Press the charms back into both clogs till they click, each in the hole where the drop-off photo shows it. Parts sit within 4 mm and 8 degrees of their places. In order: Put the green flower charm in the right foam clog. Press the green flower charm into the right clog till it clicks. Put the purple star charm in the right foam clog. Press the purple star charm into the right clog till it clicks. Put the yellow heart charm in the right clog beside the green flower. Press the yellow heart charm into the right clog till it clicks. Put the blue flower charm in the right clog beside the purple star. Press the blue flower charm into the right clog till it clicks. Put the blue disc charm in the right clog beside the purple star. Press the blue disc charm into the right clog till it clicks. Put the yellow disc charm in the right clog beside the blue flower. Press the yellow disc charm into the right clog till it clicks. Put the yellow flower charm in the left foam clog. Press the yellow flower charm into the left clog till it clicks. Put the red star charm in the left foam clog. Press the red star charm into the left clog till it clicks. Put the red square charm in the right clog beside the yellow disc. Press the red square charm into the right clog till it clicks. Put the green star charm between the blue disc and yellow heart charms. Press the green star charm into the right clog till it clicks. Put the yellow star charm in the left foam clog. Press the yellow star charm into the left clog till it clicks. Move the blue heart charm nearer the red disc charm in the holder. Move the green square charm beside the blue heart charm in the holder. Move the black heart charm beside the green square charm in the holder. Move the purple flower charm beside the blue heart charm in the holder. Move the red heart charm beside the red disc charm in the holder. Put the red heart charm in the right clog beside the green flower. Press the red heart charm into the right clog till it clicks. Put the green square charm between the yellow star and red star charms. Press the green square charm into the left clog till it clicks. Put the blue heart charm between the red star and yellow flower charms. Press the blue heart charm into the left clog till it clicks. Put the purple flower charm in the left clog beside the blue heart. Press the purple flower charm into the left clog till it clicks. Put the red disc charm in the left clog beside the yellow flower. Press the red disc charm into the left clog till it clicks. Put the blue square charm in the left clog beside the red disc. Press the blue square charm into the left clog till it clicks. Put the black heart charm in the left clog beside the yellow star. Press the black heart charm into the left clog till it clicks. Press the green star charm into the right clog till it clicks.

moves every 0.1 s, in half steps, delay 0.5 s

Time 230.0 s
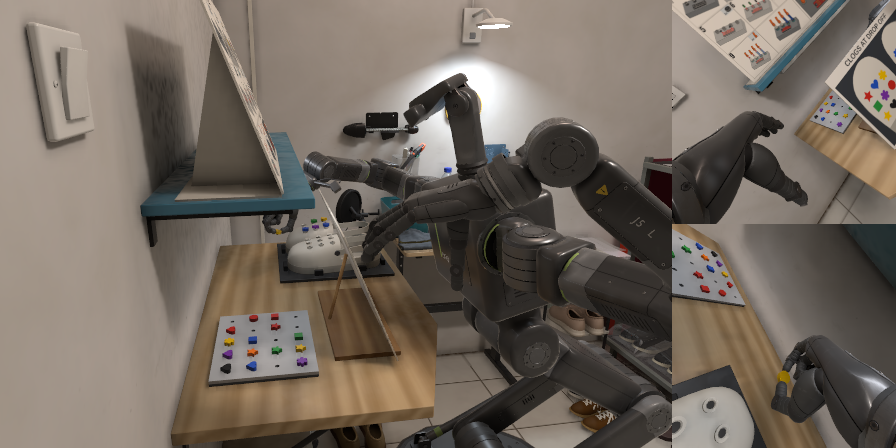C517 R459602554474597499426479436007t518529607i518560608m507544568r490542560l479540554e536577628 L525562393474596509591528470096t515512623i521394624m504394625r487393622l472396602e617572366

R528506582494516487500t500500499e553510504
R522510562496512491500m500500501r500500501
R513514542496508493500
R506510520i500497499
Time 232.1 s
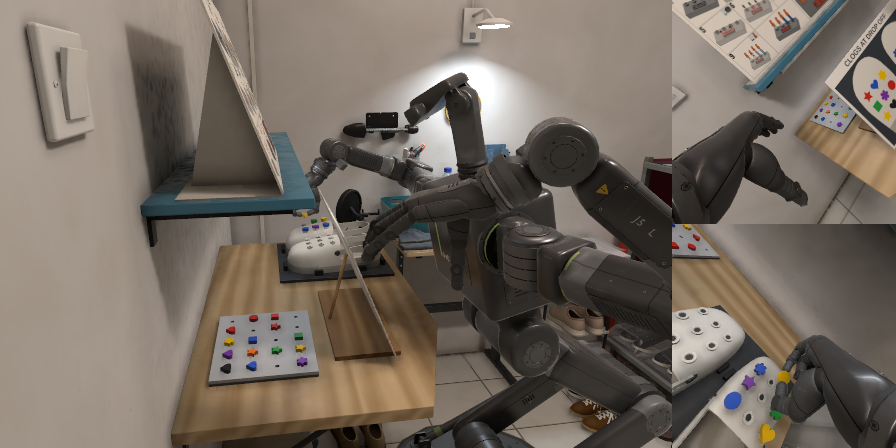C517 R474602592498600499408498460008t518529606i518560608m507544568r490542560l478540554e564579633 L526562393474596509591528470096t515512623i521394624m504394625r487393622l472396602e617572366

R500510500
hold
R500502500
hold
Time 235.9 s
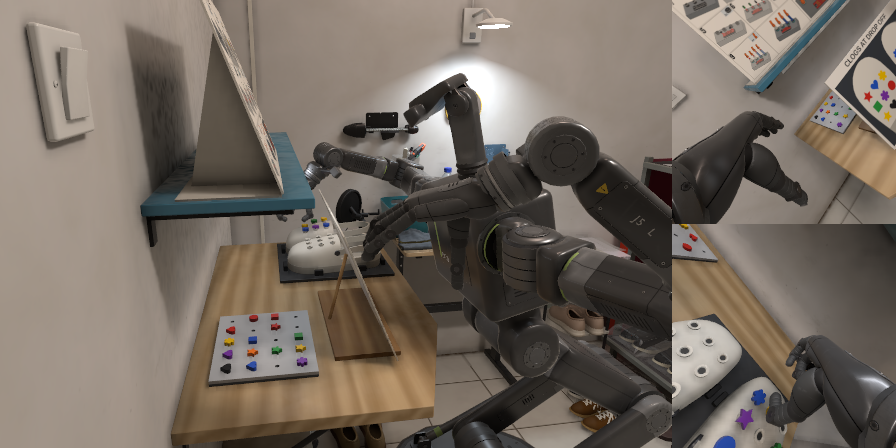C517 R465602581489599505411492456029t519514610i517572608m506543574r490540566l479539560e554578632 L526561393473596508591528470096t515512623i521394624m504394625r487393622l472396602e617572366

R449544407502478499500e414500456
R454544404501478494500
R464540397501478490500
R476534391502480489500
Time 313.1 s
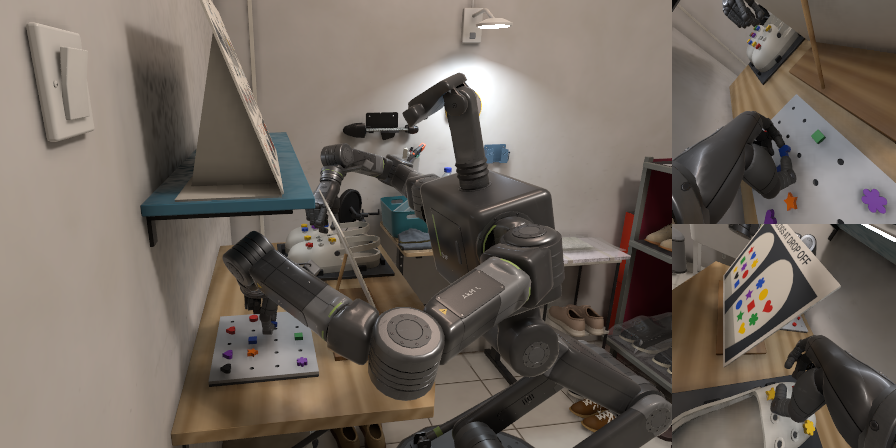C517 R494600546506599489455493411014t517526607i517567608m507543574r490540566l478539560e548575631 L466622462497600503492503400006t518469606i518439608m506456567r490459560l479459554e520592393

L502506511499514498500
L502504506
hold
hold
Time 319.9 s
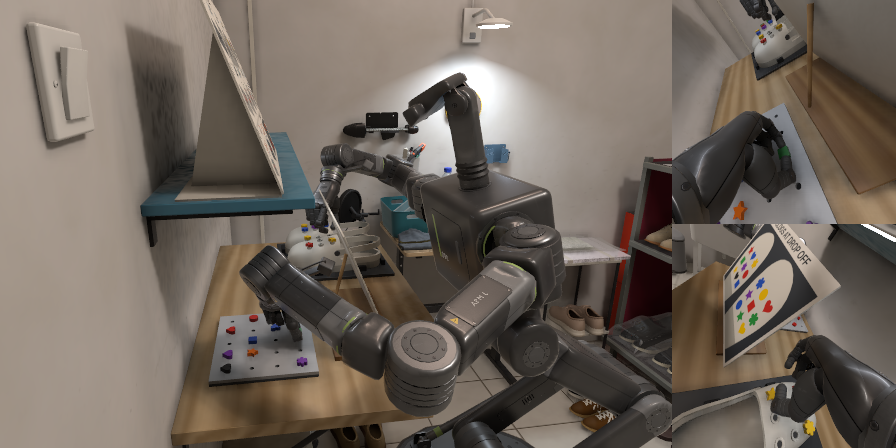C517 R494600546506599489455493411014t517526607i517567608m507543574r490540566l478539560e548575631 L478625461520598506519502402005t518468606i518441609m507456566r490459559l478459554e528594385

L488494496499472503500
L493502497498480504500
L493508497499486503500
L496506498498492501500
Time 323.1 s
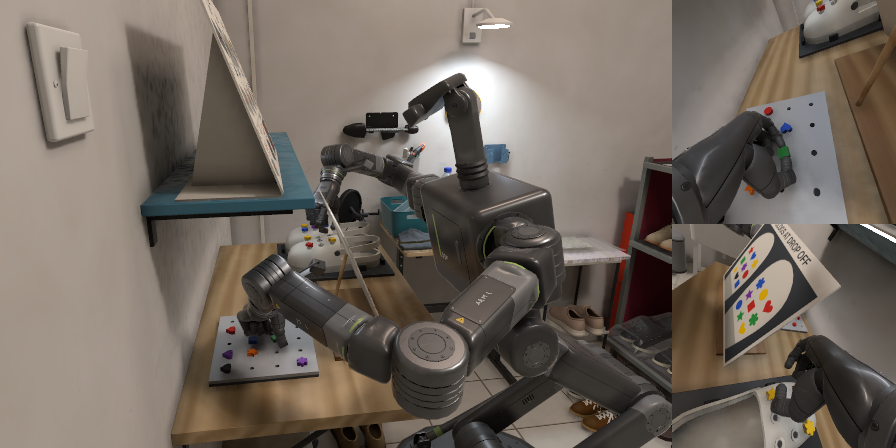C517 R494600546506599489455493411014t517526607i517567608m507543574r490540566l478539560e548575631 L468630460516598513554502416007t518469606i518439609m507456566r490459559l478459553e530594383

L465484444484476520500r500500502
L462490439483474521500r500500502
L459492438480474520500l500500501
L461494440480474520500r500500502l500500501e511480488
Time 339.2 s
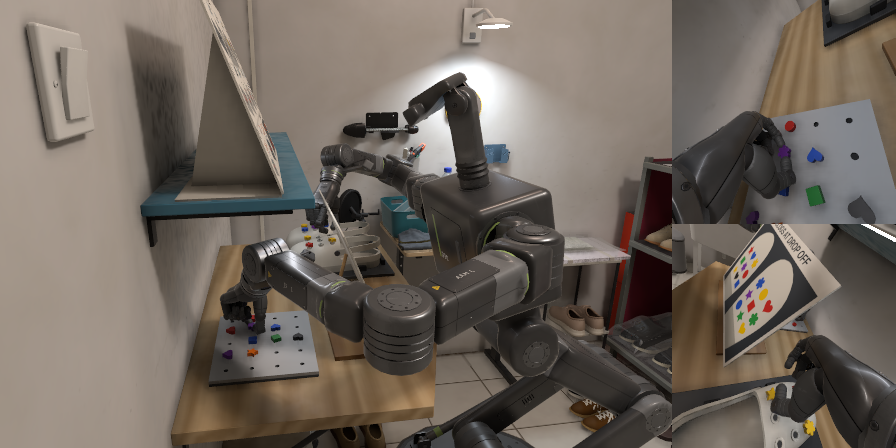C517 R494600546506599489455493411014t517526607i517567608m507543574r490540566l478539560e548575631 L454629469499600501563501422007t517469607i518439608m507456567r490459559l478460554e521584391

Lt500501500i500499500
Lt500502500i500498500
L502488499t500503500i500498500
L499476498t500503500i500497500
L493464493501496502500t499505500i499493500m500500502r500500502l500500501
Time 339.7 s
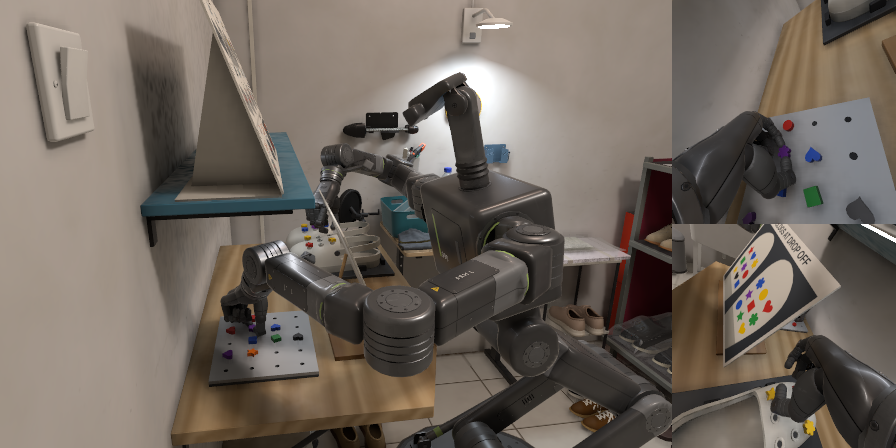C517 R494600546506599489455493411014t517526607i517567608m507543574r490540566l478539560e548575631 L455630469499600501563501422007t517469607i518439608m507456567r490459559l478460554e521584391

L484466487501494504500t499507501i498491500m500501505r500501504l500500502
L468472480498486508500t499505500m500501505r500501505
L457482478495480511500i499497499m500500505r500501504l500500502
L462490486489474512500i500499499
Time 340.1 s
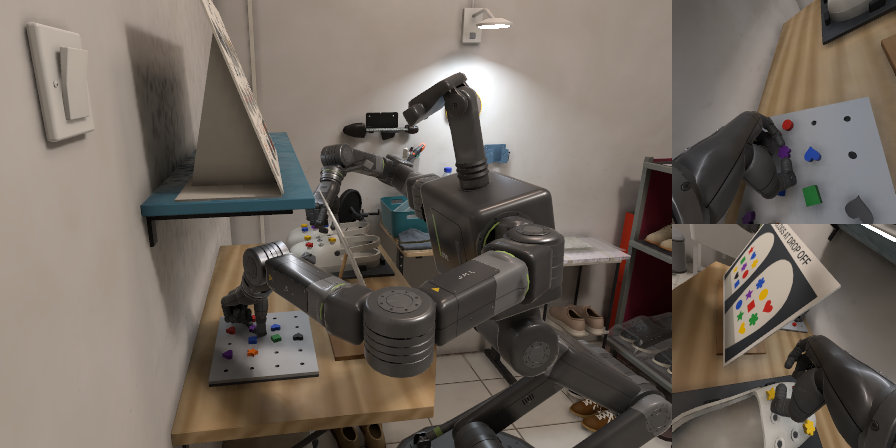C517 R494600546506599489455493411014t517526607i517567608m507543574r490540566l478539560e548575631 L455629469499600501563501422010t517471607i518437608m507456567r490459559l478460554e521584390

L475492498484472513500r500500502l500500502
L488494508484476513500e486472519
L496498508487480509500
L497506507490486507500l501500501
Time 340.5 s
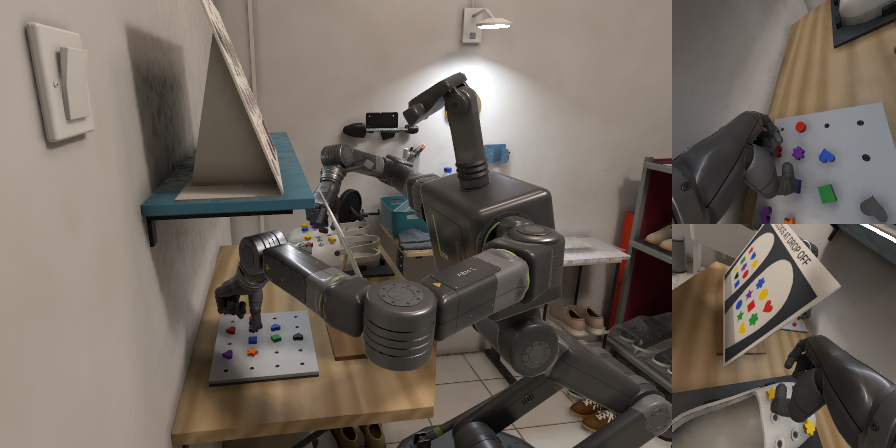C517 R494600546506599489455493411014t517526607i517567608m507543574r490540566l478539560e548575631 L450623466495600500568503426021t516478607i517428608m507457571r490460563l478460555e521581391

L498514504493490504500
L500512500495494503500
Ll500501501
hold
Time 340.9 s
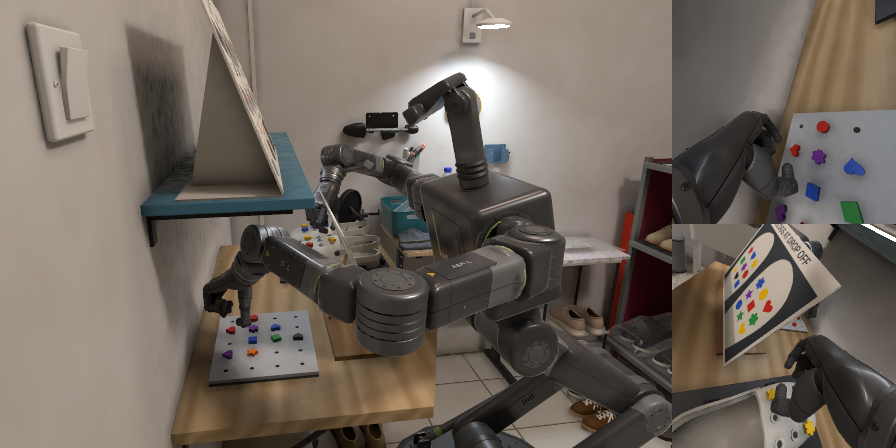C517 R494600546506599489455493411014t517526607i517567608m507543574r490540566l478539560e548575631 L444622466489599489579503439022t516478607i517428608m507456574r490460566l478460557e518576395

hold
hold
Ll501500501
hold
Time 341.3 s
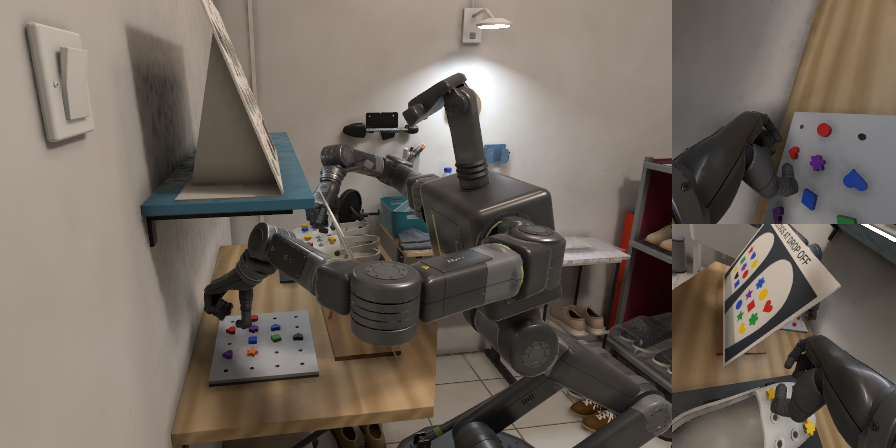C517 R494600546506599489455493411014t517526607i517567608m507543574r490540566l478539560e547575631 L444624466487598484583502444022t516479607i517428608m507456574r490460566l479460558e517576396

hold
L503516501t501495499i501505500
L504530502500502500500
L503530501t501496500i501505500
L502514499t500498500i500505500
Li500505500
Lt500498500i500505500
Lt501497500i501505500
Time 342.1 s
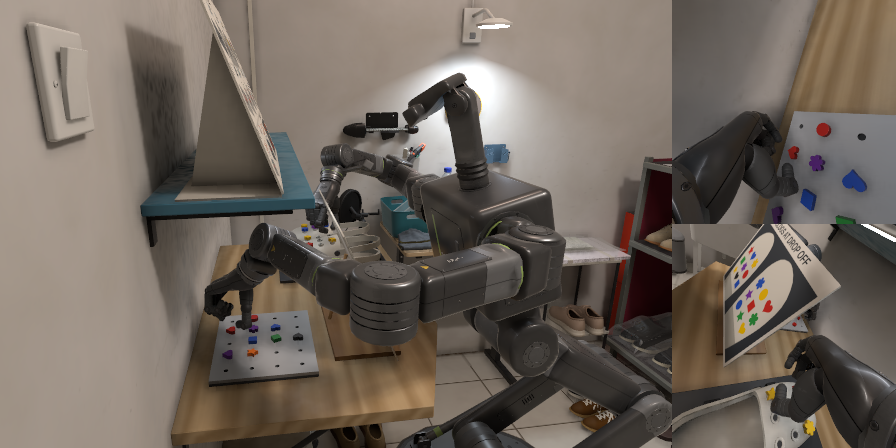C517 R494600546506599489455493411014t517526607i517567608m507543574r490540566l478539560e548575631 L444626466487598484583502444018t517476606i517430608m507456574r490460566l479461560e517578396

Lt501496500i501505500m499500501
Lt500496500i500505500
Li500499500
L503500498t500499499i500502499m500500499r500500499l500500499
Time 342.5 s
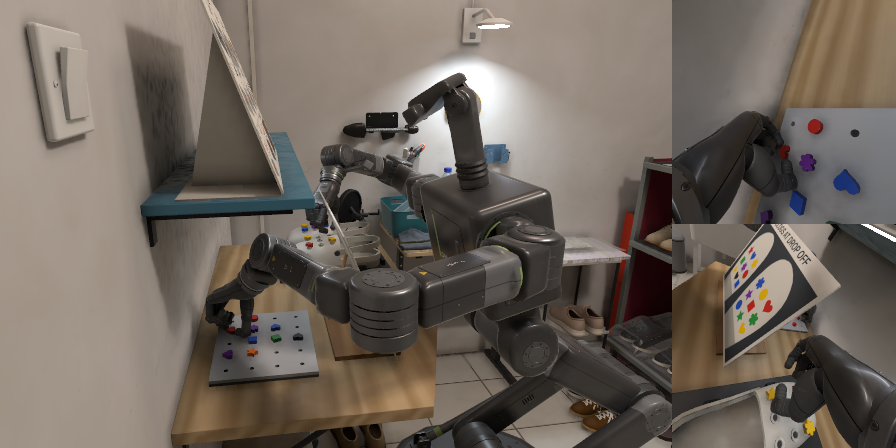C517 R494600546506599489455493411014t517526607i517567608m507543574r490540566l478539560e548575631 L444629467487598484582502443012t517473606i518436608m507456574r490460566l479461560e517579396

Lt500499498i500503498m500500497r500500497l500500497
Lt501498498i501505498
Lt500498499m500500497r500500497l500500497
Li501504499m500500497r500500497l500500498
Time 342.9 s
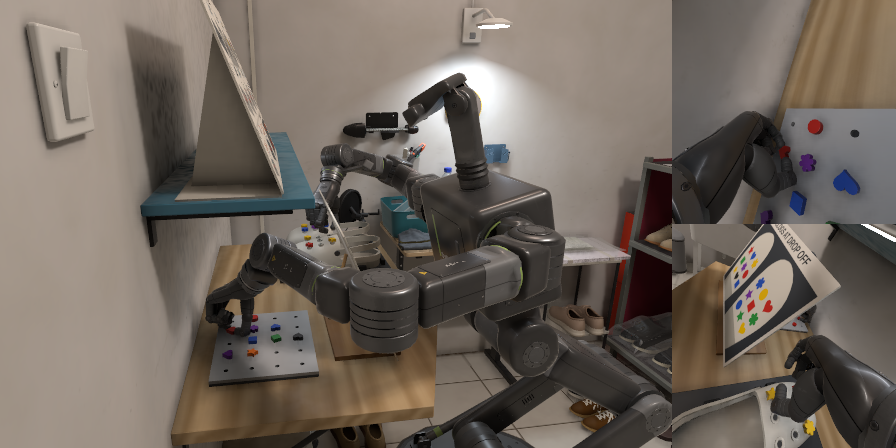C517 R494600546506599489455493411014t517526607i517567608m507543574r490540566l478539560e548575631 L444629467487598484582502443007t518470607i518440608m506456574r490460566l479461560e517579396

L503498498m500500497l501499498
L502492499m500500497r500499498l501499498
L502484499m500500497r500499498l500499498
L503472498502508499500
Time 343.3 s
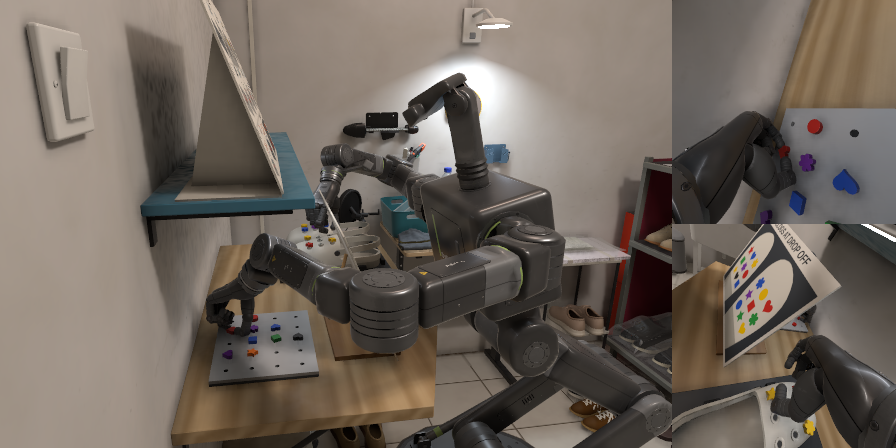C517 R494600546506599489455493411014t517526607i517567608m507543574r490540566l478539560e547575631 L444629467487598484582502443007t518469606i518440608m506456572r490460563l479461557e517579396

L505466497503516498500
L504472495505526497500
L505482497505534497500
L507490496505538497500
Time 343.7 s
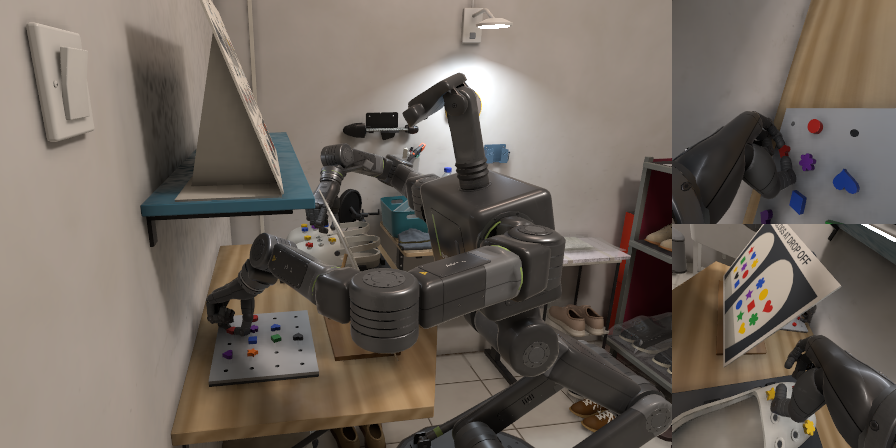C517 R494600546506599489455493411014t517526607i517567608m507543574r490540566l478539560e547575631 L444629466487598484583502444006t518469606i518439608m506456568r490459561l479460554e517579396

L507492496505538497500e506508491
L508494497506540498500e504508495
L510494501503540498500
L514496503502540499500
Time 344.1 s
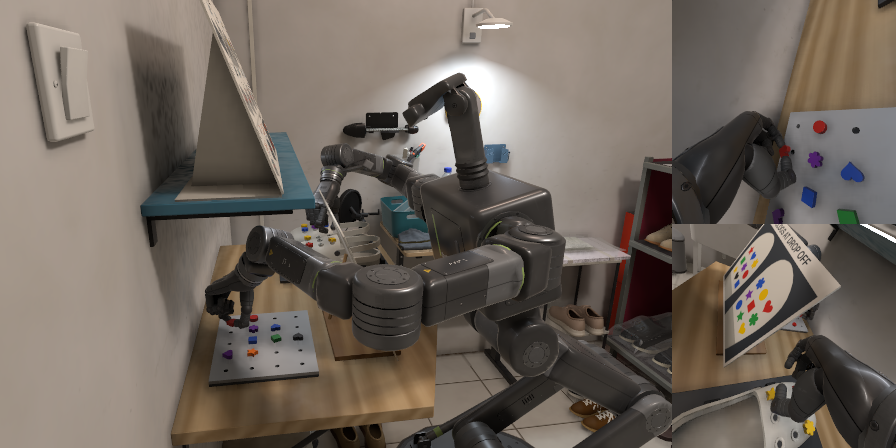C517 R494600546506599489455493411014t517526607i517567608m507543574r490540566l478539560e548575631 L444624466487598488574502433006t518469606i518439608m506456566r490459559l478459553e518578394

L516496506502540499500
L520496508500540500500
L522496512499540503500
L524496515499540503500
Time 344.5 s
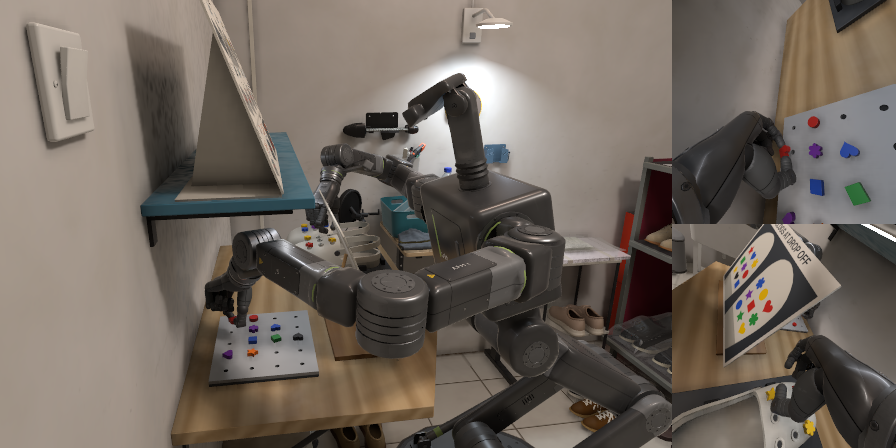C517 R494600546506599489455493411014t517526607i517567608m507543574r490540566l478539560e548575631 L445623466486599495554503416006t518469606i518439608m506456566r490459559l478459553e519579393

L524496515499540503500
L527496516498540504500
L525498517498538504500
L526496519499538503500e489500517
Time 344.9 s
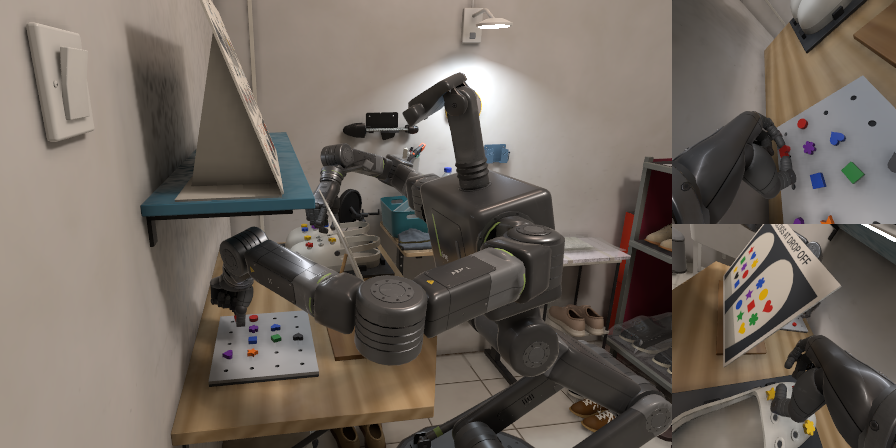C517 R494600546506599489455493411014t517526607i517567608m507543574r490540566l478539560e548575631 L448622468486599499529503404006t518469606i518439608m506456566r490459559l478459553e518583395

L528496520499540503500
L526496521501540504500
L527496523499540503500
L526496521501538502500
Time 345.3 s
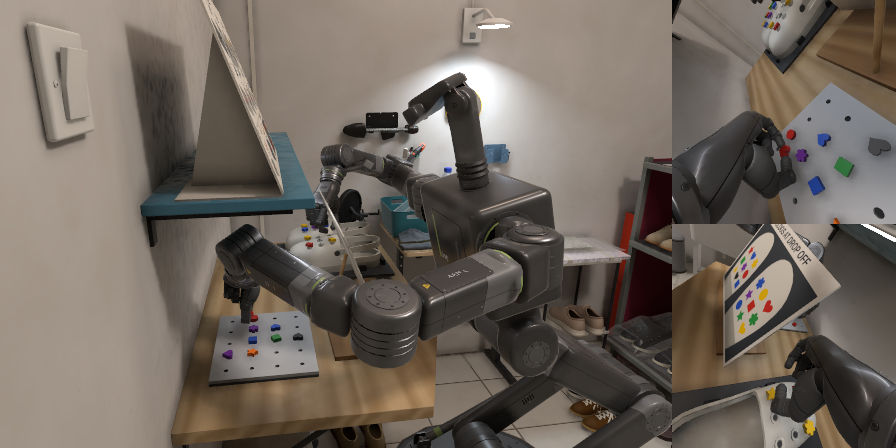C517 R494600546506599489455493411014t517526607i517567608m507543574r490540566l478539560e548575631 L453622472483599502501503400006t518469606i518439608m506456566r490459559l478459553e516585397

L525496524501538502500
L521498522501534502500
L519500518500530500500
L515504512500522500500
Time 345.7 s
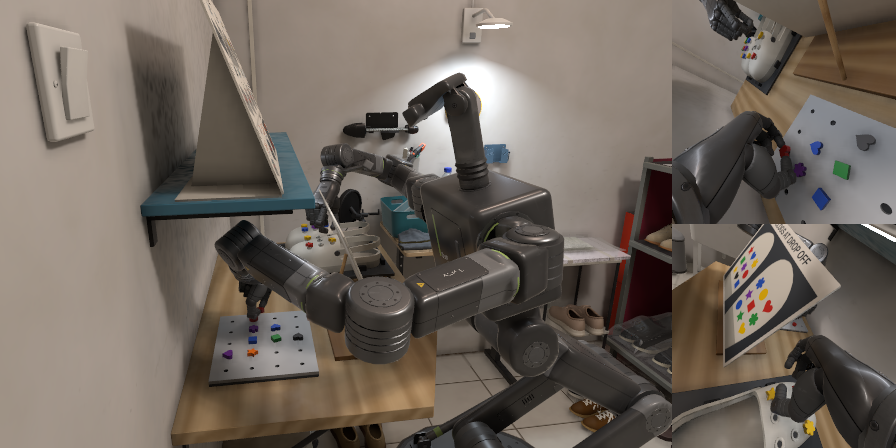C517 R494600546506599489455493411014t517526607i517567608m507543574r490540566l478539560e548575631 L458622476482598507474502404006t518469606i518439608m506456566r490459559l478459553e514585401

L510508508500514500500
L508506504500508500500
Lt500499500i501505498r500499499
hold
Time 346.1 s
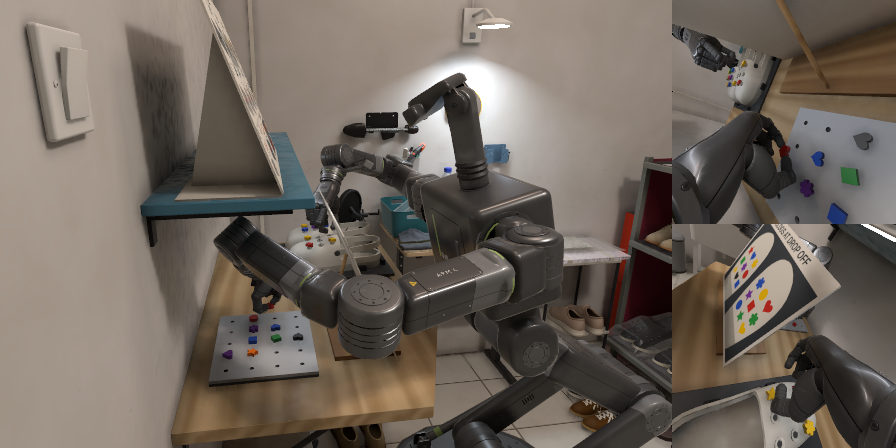C517 R494600546506599489455493411014t517526607i517567608m507543574r490540566l478539560e547575631 L462621481483598512450502413006t518469606i518439608m506456566r490459559l478459553e511586406

hold
hold
hold
hold
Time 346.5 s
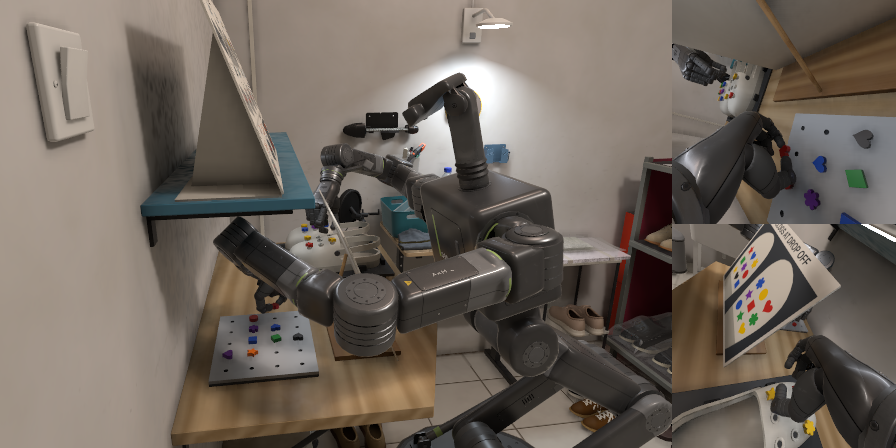C517 R494600546506599489455493411014t517526607i517567608m507543574r490540566l478539560e547575631 L464623483485598513442502418006t518469606i518439608m506456566r490459559l478459553e511587408

L501510497499496503500e503498493
L499522496499492503500
L499526496
L502520499
L502514499
L502508499
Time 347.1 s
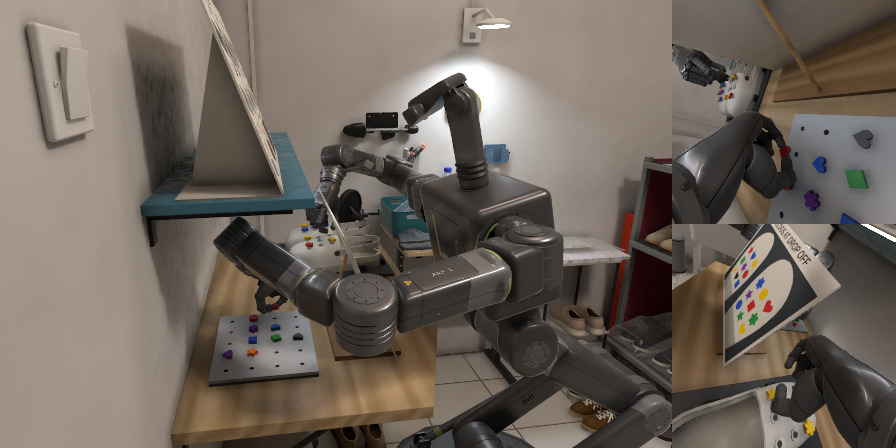C517 R494600546506599489455493411014t517526607i517567608m507543574r490540566l478539560e547575631 L464623483485598513442502418006t518469607i519440608m506456566r490458559l478459553e511587408

L502504499
hold
hold
hold
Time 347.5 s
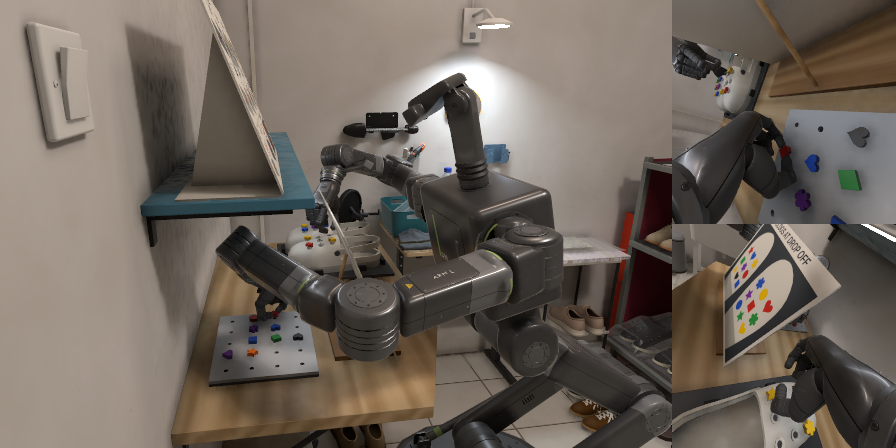C517 R494600546506599489455493411014t517526607i517567608m507543574r490540566l478539560e547575631 L464628482483598512445501416006t518469607i519440608m506456566r490458559l478459553e512589407

L502498499
L502492499
hold
L501494502
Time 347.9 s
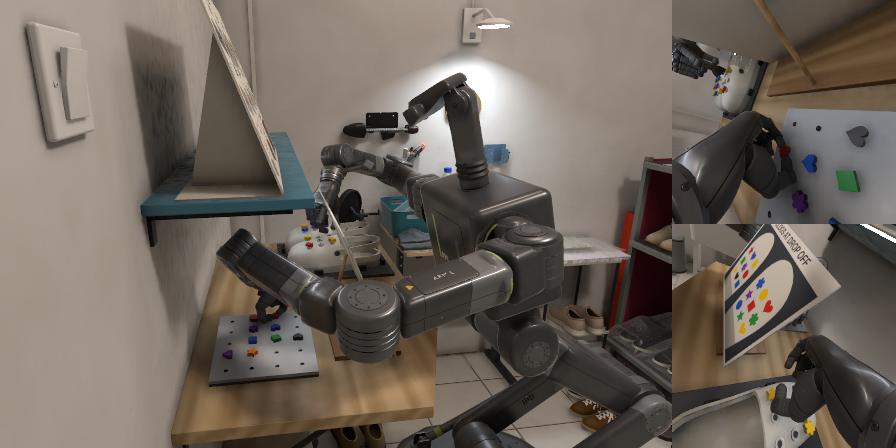C517 R494600546506599489455493411014t517526607i517567608m507543574r490540566l478539560e547575631 L464629482483598512445501416006t518469607i519440608m506456566r490458559l478459553e512589407

L501500502
L501502502
hold
L502500499
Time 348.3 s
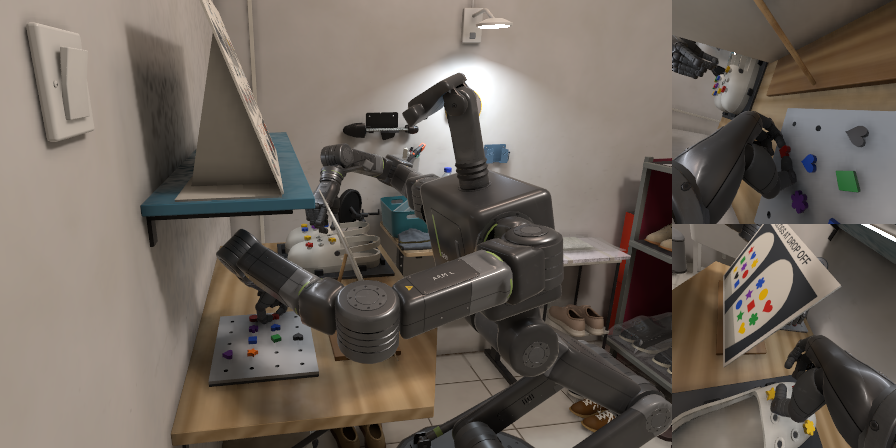C517 R494600546506599489455493411014t517526607i517567608m507543574r490540566l478539560e547575631 L464629482483598512445501416006t518469607i519440608m506456566r490458559l478459553e512589407

hold
hold
L502500499
L502502499
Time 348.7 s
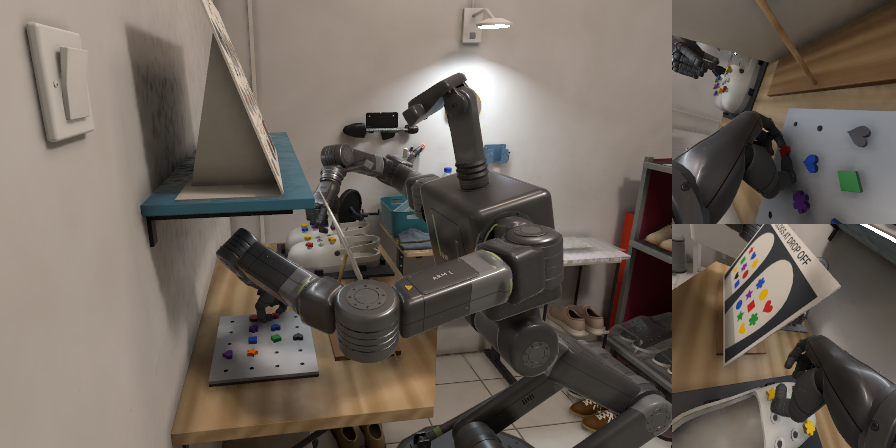C517 R494600546506599489455493411014t517526607i517567608m507543574r490540566l478539560e547575631 L464629483483598512445501416006t518469607i519440608m506456566r490458559l478459553e511589407

hold
hold
hold
Rt500495500i499505500 Li500502499
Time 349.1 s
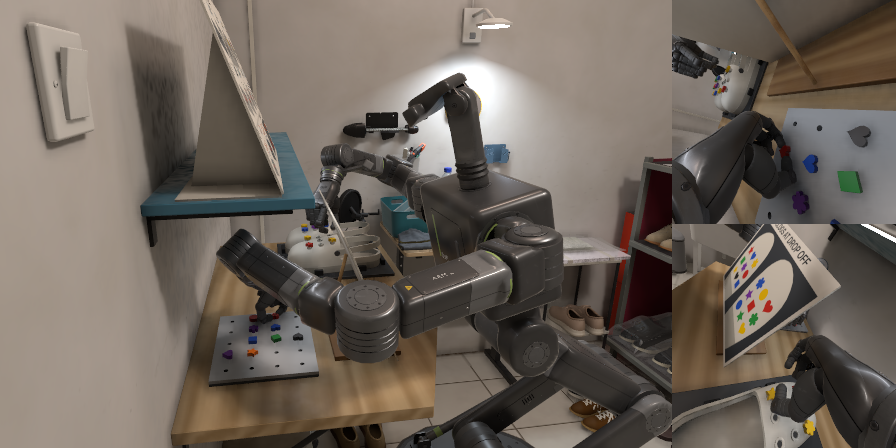C517 R494600546506599489455493411014t517526607i517567608m507543574r490540566l478539560e547575631 L464629483483598512445501416006t518469607i519440608m506456566r490458559l478459553e511590407

Lt499500500i500501500
Lt500501500i500499500
Lt500502500i500498500
Lt500503500i500497500
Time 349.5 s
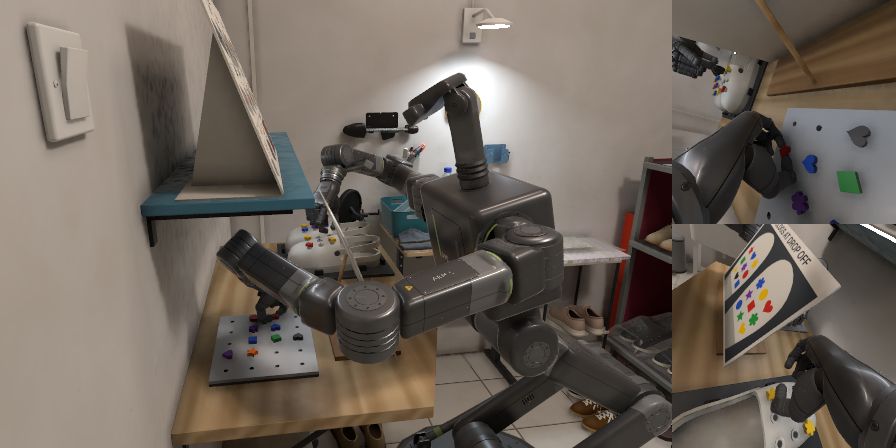C517 R494600546506599489455493411014t517526607i517567608m507543574r490540566l478539560e547575631 L464629483483598512445501416006t518469607i519440608m506456566r490458559l478459553e512590407

Lt500504500i500497500
Lt499509500i499489500m500500503r500500502l500500502
Lt498512500i497485500m500501505r500502503l500500503
Lt498510500i497486500m500500506r500503504
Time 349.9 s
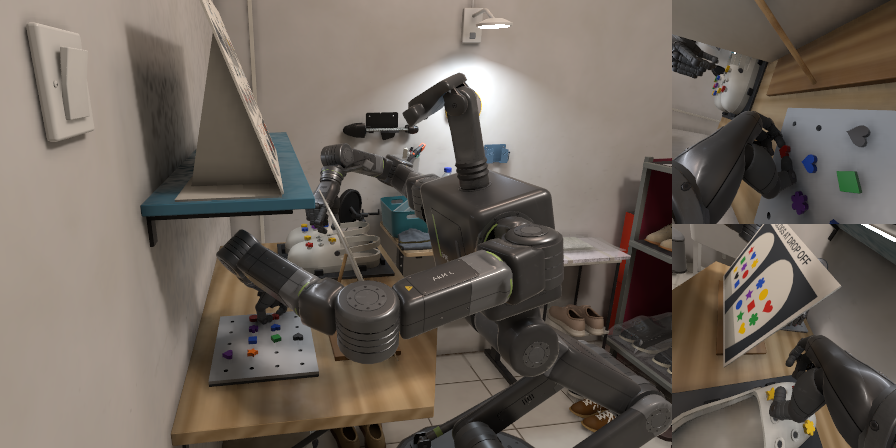C517 R494600546506599489455493411021t517522607i517572608m507543574r490540566l478539560e547575631 L464629483483598512445501416007t518469607i519440608m506456566r490458559l478459553e512590407

Lt499503499i497491499m500500505r500502503
Li499500500r500500502l500500502
Lt500501500i501504500r500500502
L501492497t500501500r500500502
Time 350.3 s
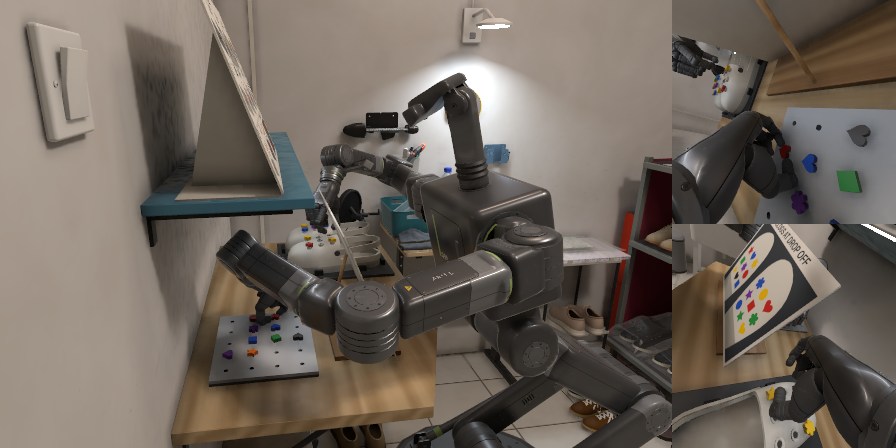C517 R494600546506599489455493411021t517521607i517572608m507543574r490540566l478539560e547575631 L464629483483598512445501416018t518477607i518433607m506456568r490458560l478459554e511590407

L502480496i500503500r500500502
R498496497497496502500 L505468489502496499500r500499502l501502502
R491494494492490505500 L511460476502490499500t501499500r500499501
R485496491485482510500 L518460455502480496500t500498500l500501501
